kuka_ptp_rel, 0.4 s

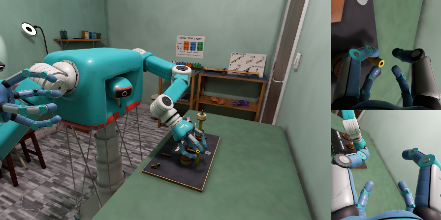R joints -16 41 74 128 130 -82 62, 237 -442 328, 72 69 -7, 69 -72 -1, 76, tips 0 -45 123, 44 0 123, 0 44 123, -44 0 123. L joints 87 2 -84 78 -146 81 142, 514 -121 77, 75 -7 -66, 53 66 53, 36, tips 0 24 123, 25 0 123, 0 -26 123, -25 0 123. Torso joints 443. Base. Camera 603 -716 469, -33 87 -37, 93 37 3

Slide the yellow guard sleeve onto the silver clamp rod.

L: PTP_REL {A1 0.19, A2 0.09, A3 0.21, A4 0.09, A5 0.18, A6 0.13, A7 -0.16}
L: GRIP(14.3)
L: SET_thumb({thumb_x 0.0, thumb_y -4.4, thumb_z 0.0})
L: SET_index({index_x -5.8, index_y 0.0, index_z 0.1})
L: SET_middle({middle_x 0.0, middle_y 5.5, middle_z 0.1})
L: SET_ring({ring_x 4.8, ring_y 0.0, ring_z 0.2})
